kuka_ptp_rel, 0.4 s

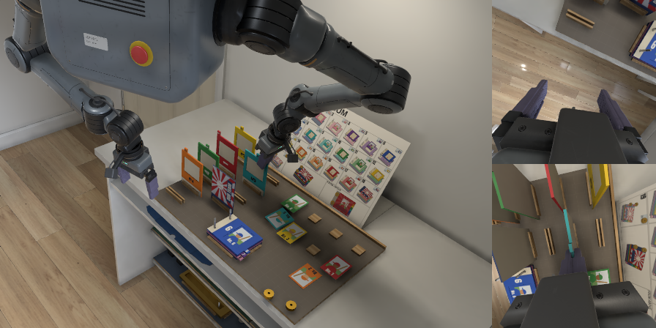R joints 49 47 -95 96 -37 -22 58, 389 -173 133, 13 28 -95, 90 -43 0, 4. L joints 24 38 -114 124 12 -82 85, 93 84 165, 17 -3 -99, -22 -98 0, 94. Torso joints 718. Base. Camera -803 -501 1053, 76 24 -60, 36 -93 8

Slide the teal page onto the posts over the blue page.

R: PTP_REL {A1 6.62, A2 5.20, A3 2.64, A4 12.22, A5 -10.22, A6 -1.19, A7 9.36}
R: GRIP(0.0)
